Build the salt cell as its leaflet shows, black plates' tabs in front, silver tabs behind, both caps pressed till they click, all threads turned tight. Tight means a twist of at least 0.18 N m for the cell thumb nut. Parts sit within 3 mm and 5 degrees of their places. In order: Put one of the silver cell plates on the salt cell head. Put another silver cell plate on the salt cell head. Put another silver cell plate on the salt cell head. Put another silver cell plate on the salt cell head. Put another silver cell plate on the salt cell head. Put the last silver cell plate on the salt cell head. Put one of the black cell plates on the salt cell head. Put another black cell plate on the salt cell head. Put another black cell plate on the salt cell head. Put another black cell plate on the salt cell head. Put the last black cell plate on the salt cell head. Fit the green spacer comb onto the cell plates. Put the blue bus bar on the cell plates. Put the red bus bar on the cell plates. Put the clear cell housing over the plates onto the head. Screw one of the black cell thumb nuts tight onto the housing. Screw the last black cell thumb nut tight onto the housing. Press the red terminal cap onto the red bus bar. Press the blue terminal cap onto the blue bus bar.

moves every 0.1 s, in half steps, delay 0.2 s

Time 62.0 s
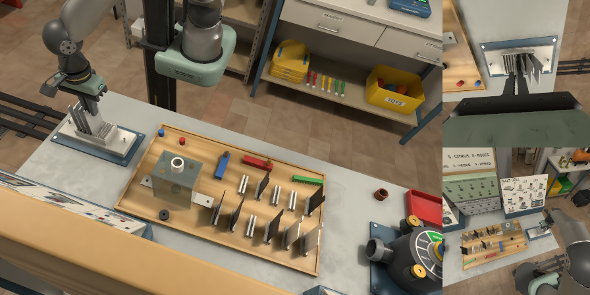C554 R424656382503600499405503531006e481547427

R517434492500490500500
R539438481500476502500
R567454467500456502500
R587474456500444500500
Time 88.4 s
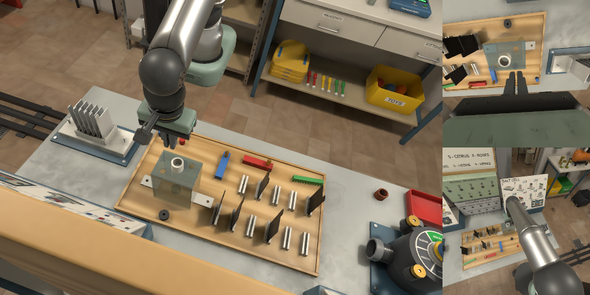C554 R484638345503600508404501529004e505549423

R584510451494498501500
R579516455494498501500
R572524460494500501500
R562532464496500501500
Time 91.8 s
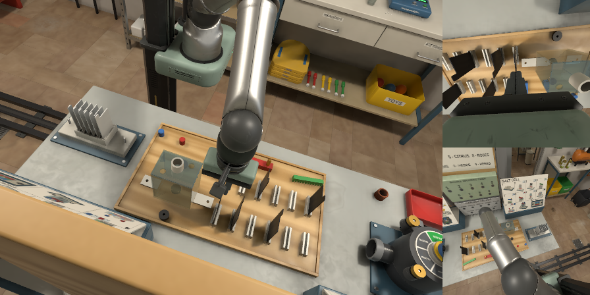C554 R515653327500600500404500528001e520563411

R489408507
R480400513
R469402520
R454414528
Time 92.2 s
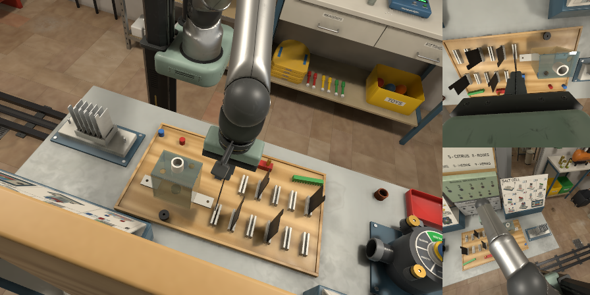C554 R514634328500600500404500528001e518557416

R440428536
R427444544
R420462551
R414478554
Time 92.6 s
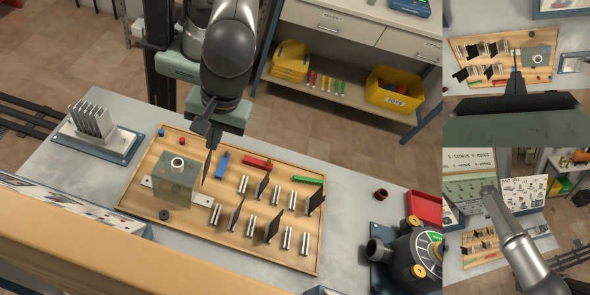C554 R503616335500600500404500528001e513549423

R412490554500502498500
R412498554
R412502554
R412504554
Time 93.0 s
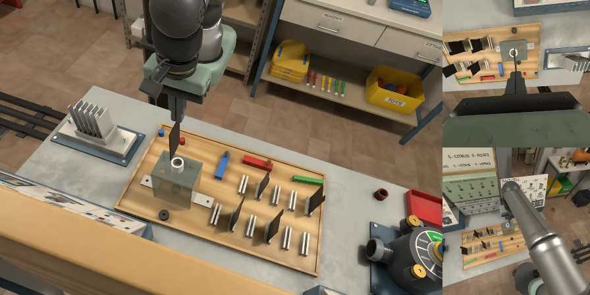C554 R483612347501600499404501529001e506542433

R411504556
R411504556
R412504554
R412504554
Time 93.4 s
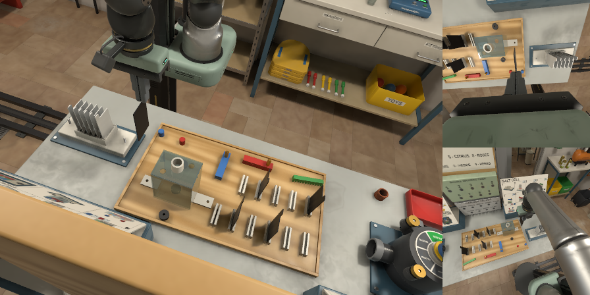C554 R464613359501600499404501529001e499538441

R412504554500502498500
R414506554
R414506553
R418506551
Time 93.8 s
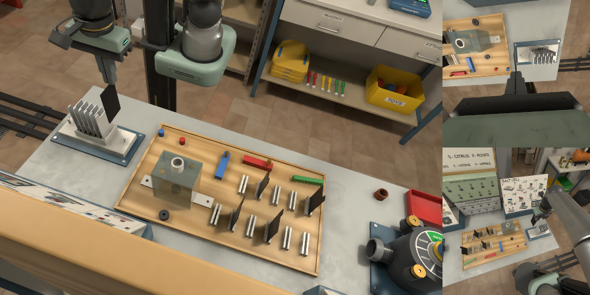C554 R444614372502600499405503530001e494536445

R423510548
R427514546
R429516543
R443520534
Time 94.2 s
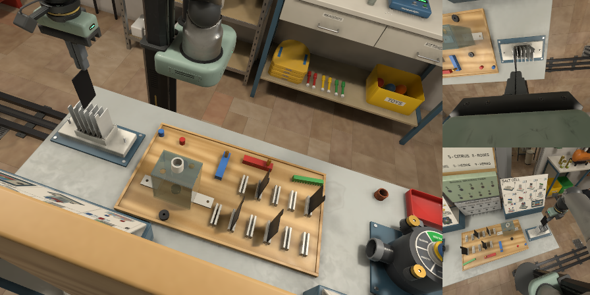C554 R426616383502600499405502530001e488536445

R462524523
R480520513
R493512505
hold
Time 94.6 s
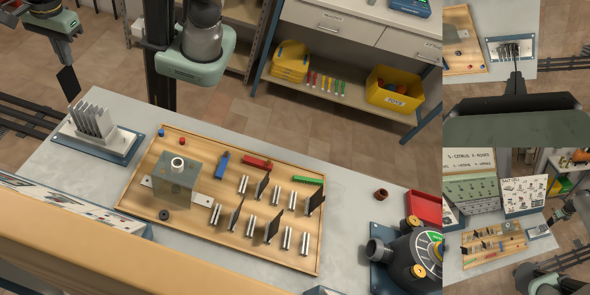C554 R415621390502600500405502530001e484538443

hold
hold
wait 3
R498508500498502500500
R498516498
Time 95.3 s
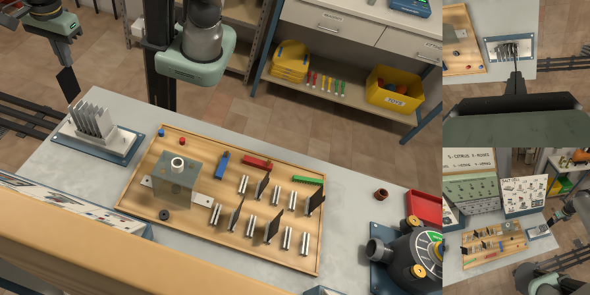C554 R415622390502600500405502530001e483538442

R500522498
R502528500500500498500
R500540500
R500548498
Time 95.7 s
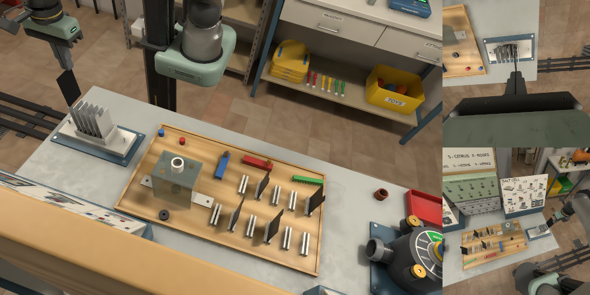C554 R415625390502600499405503531001e483539441

R502552498
R504552501
R502552500
R502550500
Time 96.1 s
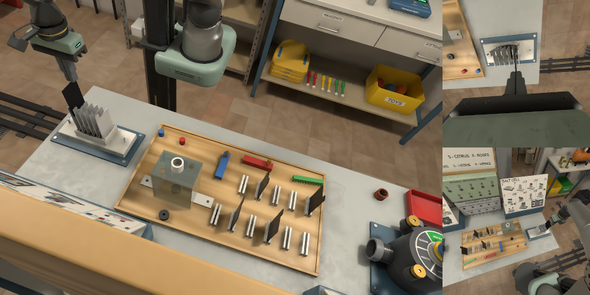C554 R415635389503600499405503531001e481541438

R502540500
R502524498
R500512500
hold
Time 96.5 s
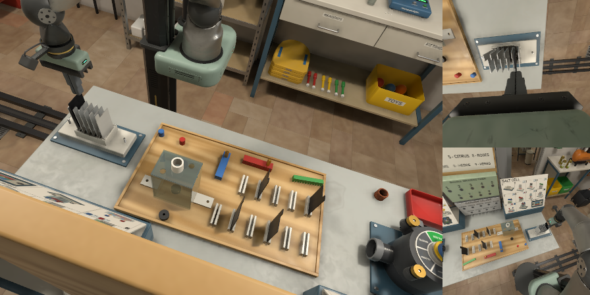C554 R415645389503600499405503531001e480543434

hold
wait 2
R502502500
R502506500500500502500
R500508500
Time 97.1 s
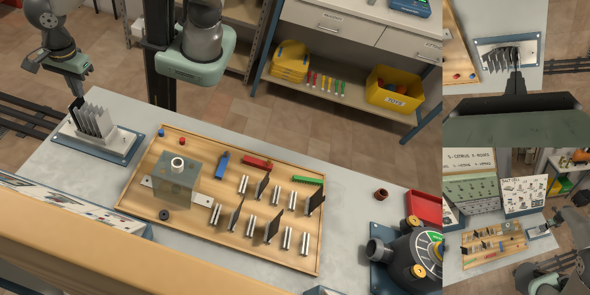C554 R415647389503600499405503531001e479543433

R500508500
R500510500
R500510500
R500510500
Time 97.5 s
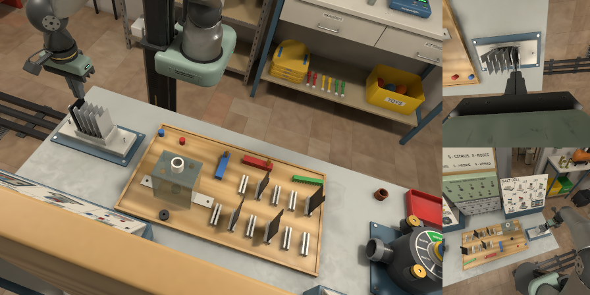C554 R416649389502600499405503531001e480544433

R500512500
R500512500
R500510500
R500510500
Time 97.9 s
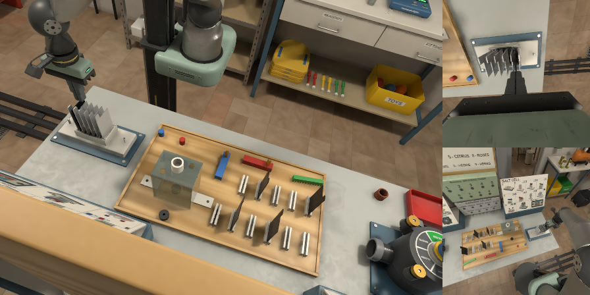C554 R416651389502600499405503531001e479544431

R500510500
R500506500
hold
hold
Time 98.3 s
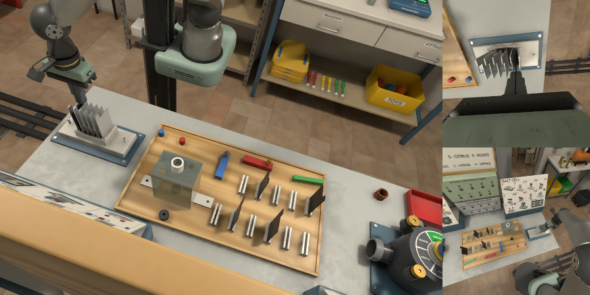C554 R416654389502600499405503531001e478545430

R500500500500500500510
R500500500500500500507
hold
hold
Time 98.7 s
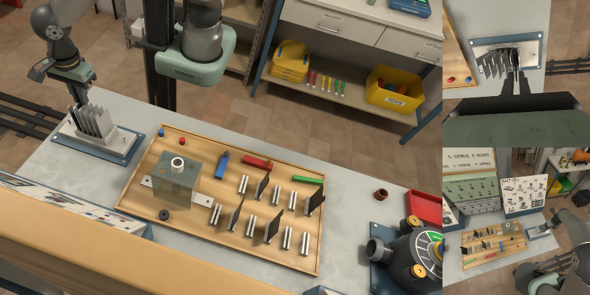C554 R416654389502600499405503531011e478545430

R500494500
R498482502
R498468502
R500456500
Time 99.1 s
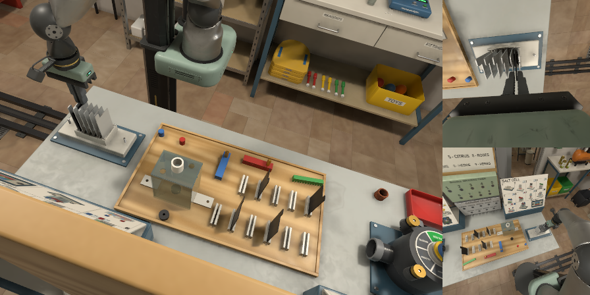C554 R416653389502600499405503531005e478545430

R513452492
R533452480
R557462466
R577474456
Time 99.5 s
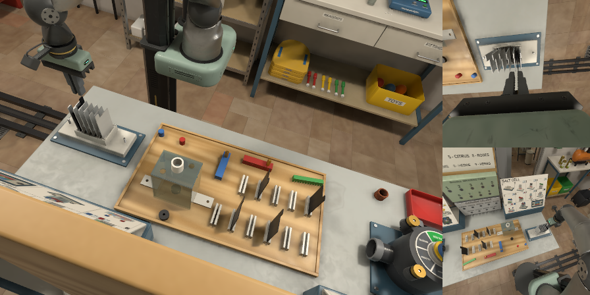C554 R417643388502600499405503531005e481542434

R588484448
R590492446
R590496446500498500500
R590498448
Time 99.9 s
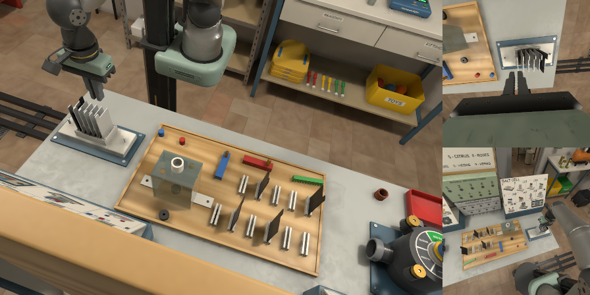C554 R435638378502600499405502531005e489540438

R592500446
R592500446
R590500446502500500500
R590500448
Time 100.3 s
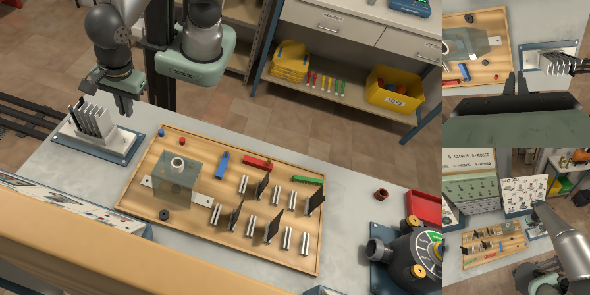C554 R455637366502600499405502530005e496540437

R590502448500498500500
R592500448
R592500446
R590500446
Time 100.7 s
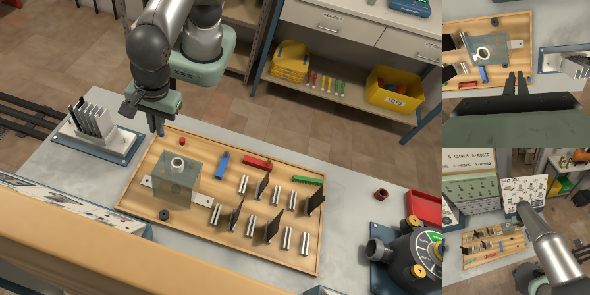C554 R475637354501600500404501529005e503542433

R590500446
R590502448500498502500
R588504448
R586506449
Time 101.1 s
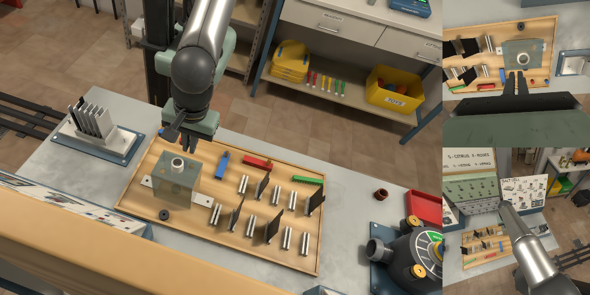C554 R495637342501600500404501529005e511547427

R581508453
R577512454
R573520458
R566530463
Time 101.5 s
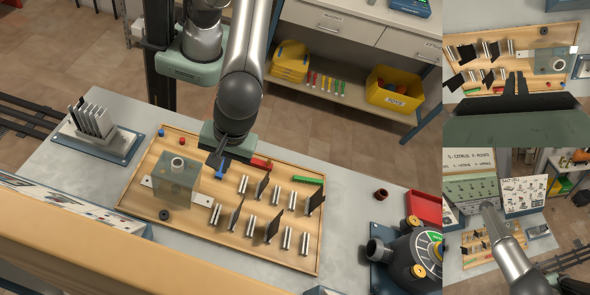C554 R514639331500600500404500528005e519554419

R551536471
R527536482
R511528493
R504514499
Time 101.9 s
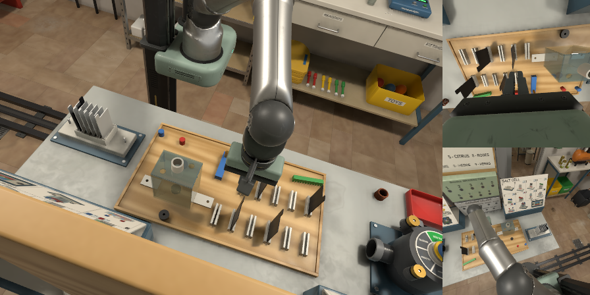C554 R527646324500600500404500528005e525563412

R502506500
hold
hold
hold
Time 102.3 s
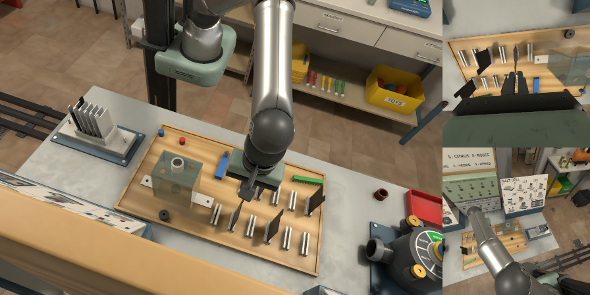C554 R528649323500600500404500528005e526565411

hold
R498508500500500500516
R498518500
R500526502
R500530502
R500532500
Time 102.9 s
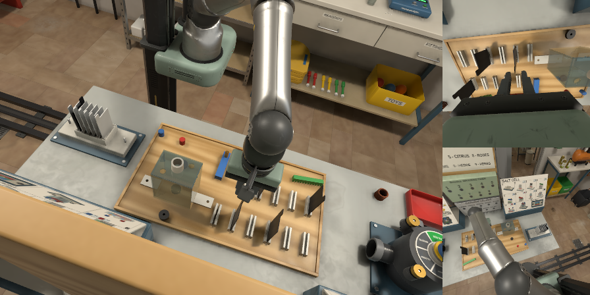C554 R528650323500600500404500528021e526566410

R500530500
R500526500
R500518500
R500510500
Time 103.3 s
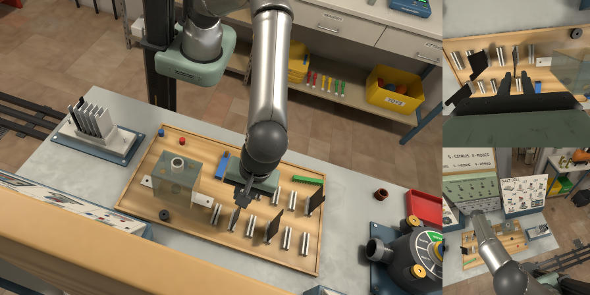C554 R528657324500600500404500528021e526568409

hold
hold
hold
R500500500500498500478
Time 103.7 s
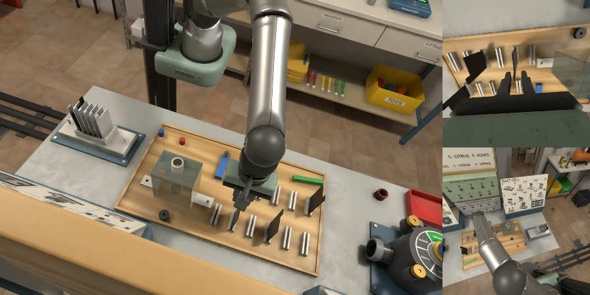C554 R528660324500600500404500528021e526569408

hold
hold
hold
R500492500
R500482500
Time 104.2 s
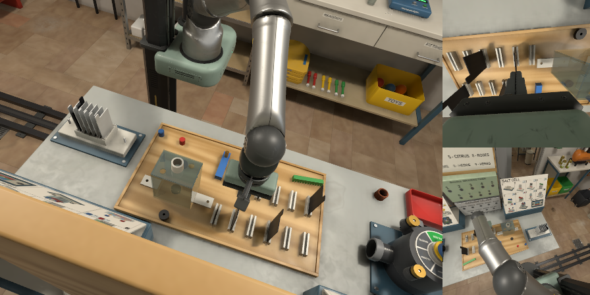C554 R528660324500600500404500528001e526569408

R500470500
R500460500
R500448500
R496432501
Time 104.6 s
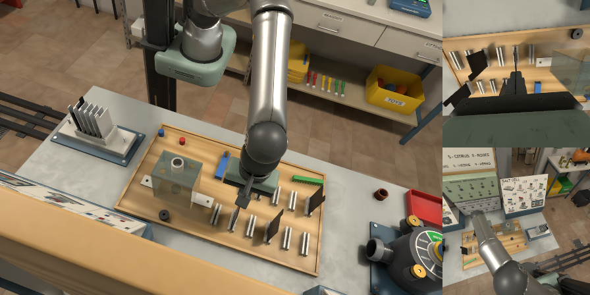C554 R528656324500600500404500528001e526567409

R487416506
R478406513
R465406521
R447414531500502500500
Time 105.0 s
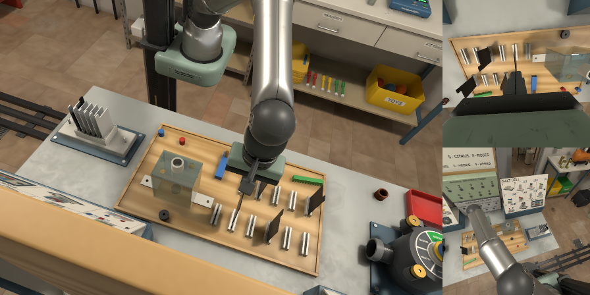C554 R526641324500600500404500528001e524562413

R434428539
R425442544
R416458549
R410472552
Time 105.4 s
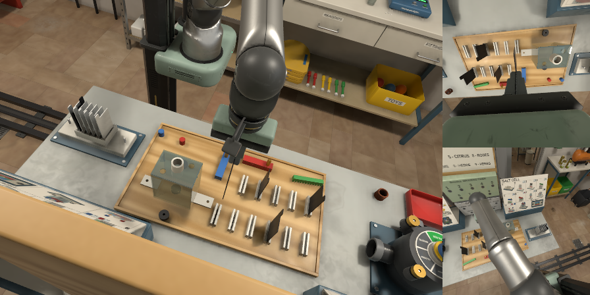C554 R515622331501600499404501528001e518552421

R410482554
R410490554
R408492554
R408494554500502498500
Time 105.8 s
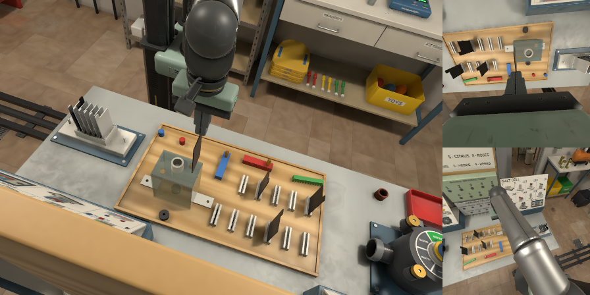C554 R496615342501600499404501528001e510544431

R408494554
R407494556
R410494554
R408492554
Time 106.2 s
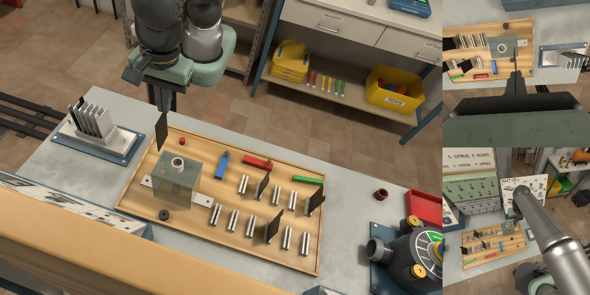C554 R475614355502600499404502529001e502538440

R406492553
R408494554
R410496554
R412498552500502500500
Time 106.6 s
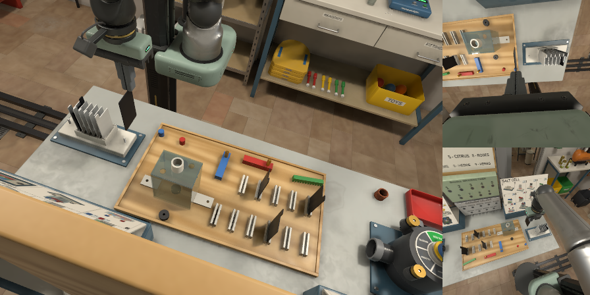C554 R455613367502600499404502529001e496536445

R416502551
R421508547
R425516544500500500500
R430524541
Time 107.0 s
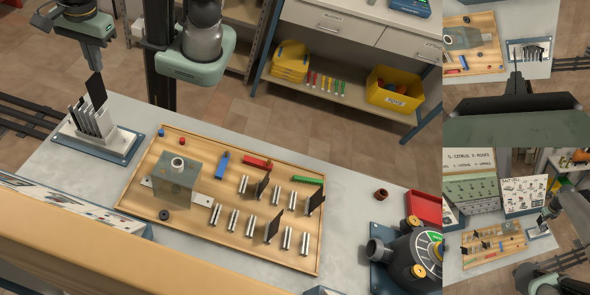C554 R435612379502600499405502530001e491535447

R447530531
R469534520
R485528508
R495516503
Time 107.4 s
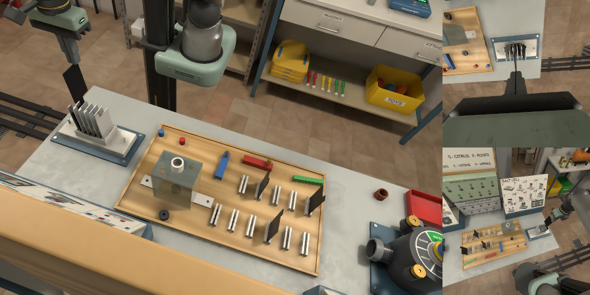C554 R420617388503600499405503530001e486537445

R500506500
hold
hold
R500500500
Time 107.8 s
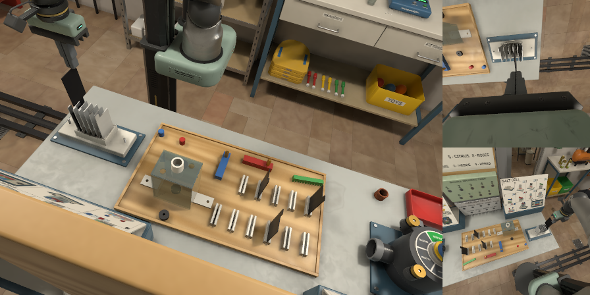C554 R419621389502600499405503530001e485537443

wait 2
R500506500
R500514500
R500522500500502498500
R500530502
R502540502
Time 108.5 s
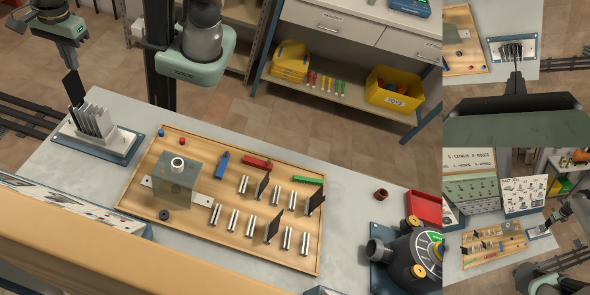C554 R419623389502600499405502530001e485538443

R502548500
R502552498
R502554498
R502552500
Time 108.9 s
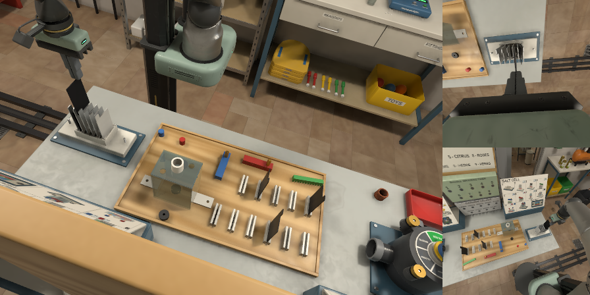C554 R419632389503600499405503531001e484539440

R502550500
R502538500
R502524500
R500512500
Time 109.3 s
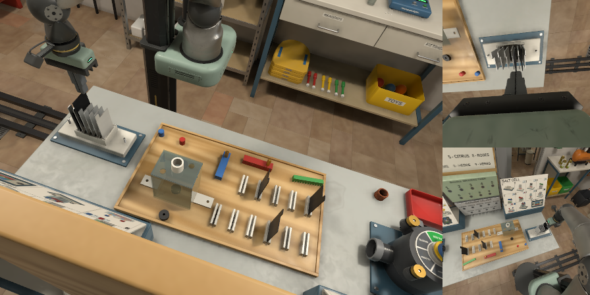C554 R419644389503600499405503531001e483542435

hold
hold
hold
hold
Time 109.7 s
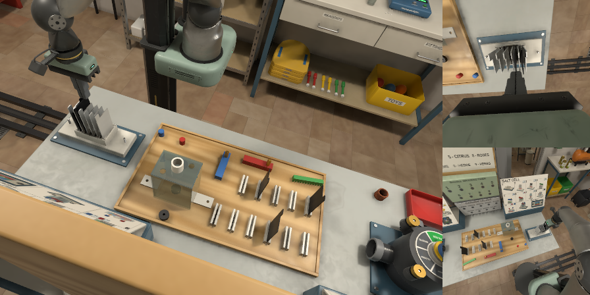C554 R419647389503600499405503531001e482543433

R500502500
R500506500
R500508500
R500510500502500502500
R500510500
R500510498500500500500
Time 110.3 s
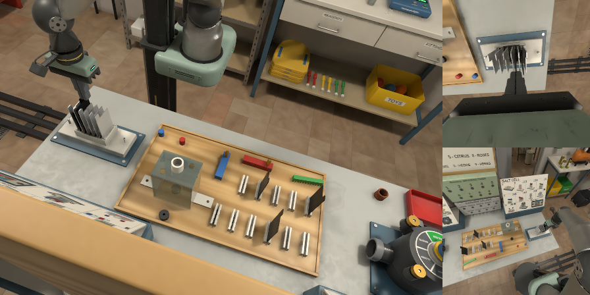C554 R419648389503600499405503531001e482543433

R500510500
R500510500
R500510500
R500512500
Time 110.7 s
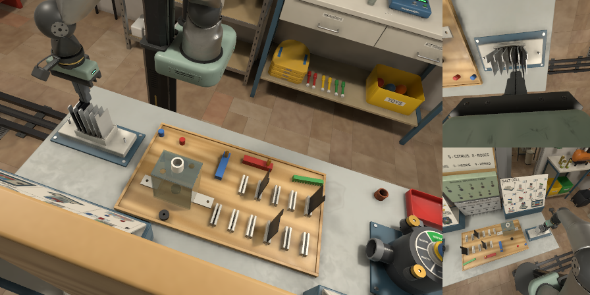C554 R419651389503600500405503531001e482544432

R500510500
R500508500
R500506500
R502504500
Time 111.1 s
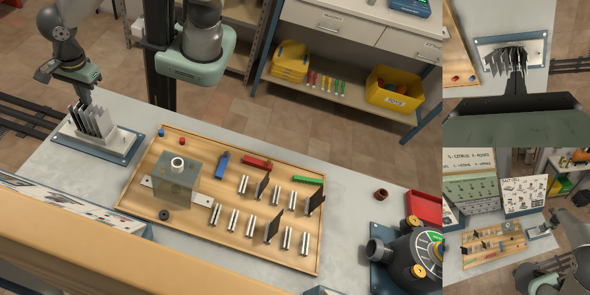C554 R419653389502600499405502531001e481545431

hold
R500502500
R500502500
R500502500500500500510
R500502500500500500507
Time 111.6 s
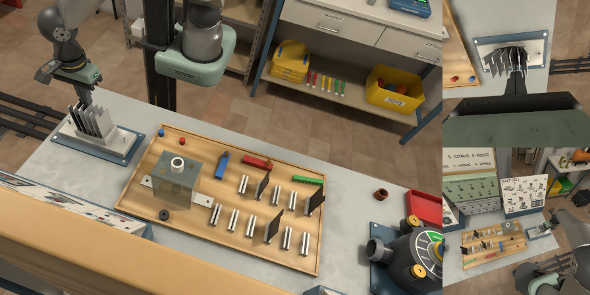C554 R419654389502600499405502531001e481545430

hold
hold
R500494500
R498482500
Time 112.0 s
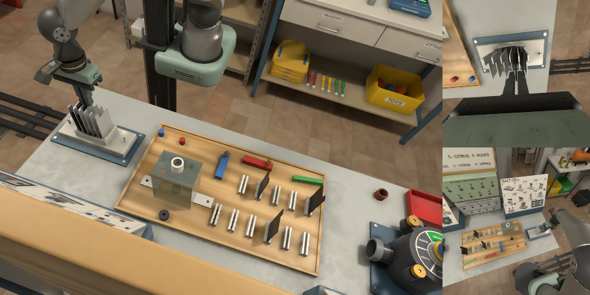C554 R419654389502600499405503531005e481545430

R498466502
R500456502
R511450495
R530448486502500500500
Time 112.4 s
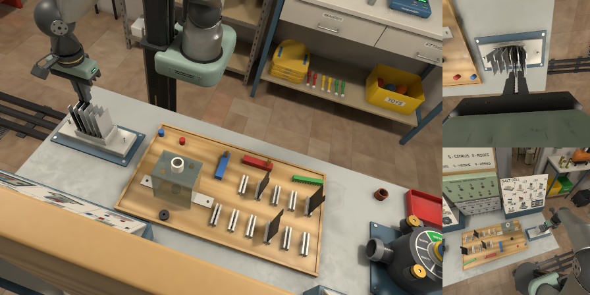C554 R419649389502600499405502531005e482543432

R558456476
R581476469504498499500
R594492463
R599500459
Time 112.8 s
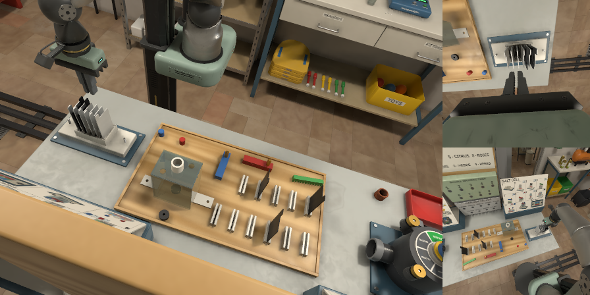C554 R428638385502600500405502531005e487540438

R600502462504500499500
R598504461
R599506459
R598504461502500500500
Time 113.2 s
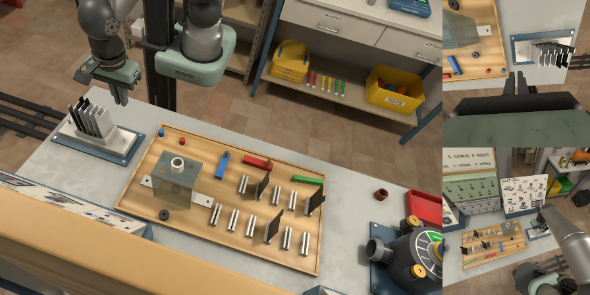C554 R450638376503600503405502530005e495538440

R598504461504498499500
R599504459504498499500
R596504461
R598504461502500498500
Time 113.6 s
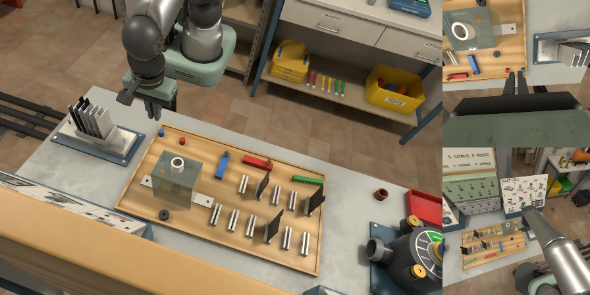C554 R472639367503600506404501530005e502539438

R598504461504500499500
R599504459
R598504461502498498500
R596504461502498498500
